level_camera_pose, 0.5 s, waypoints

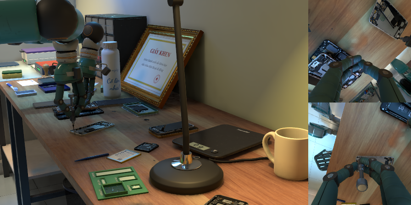R -251 326 1204, 1 100 0, 61 0 79, 4, tips 0 -11 144, 12 10 146, -12 11 146. L -250 339 1356, -20 95 -24, -34 -29 -89, 0, tips 0 5 145, 12 -3 147, -12 -5 146. Base. Camera 391, -1 25 97, 100 2 0
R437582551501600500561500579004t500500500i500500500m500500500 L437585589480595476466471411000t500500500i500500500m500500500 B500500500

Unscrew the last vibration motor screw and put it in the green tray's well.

R438582551500600499475501597000t500521489i500484492m500481491 Lt500498500i500502499m500501499
